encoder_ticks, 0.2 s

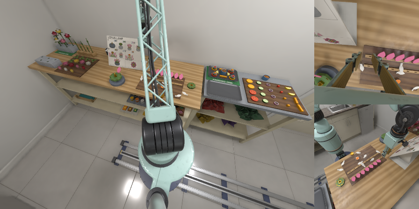R joints 65 48 88 4 50 22, 406 -750 114, 1 11 -99, -100 -1 -1, 45. Torso joints 166. Base. Camera 2 141 745, 18 -55 -81, -95 -31 0
2783,2592,3049,2096,2616,2300,45,166,0,0,2048

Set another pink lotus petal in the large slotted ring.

2820,2606,3048,2083,2608,2271,45,166,0,0,2048
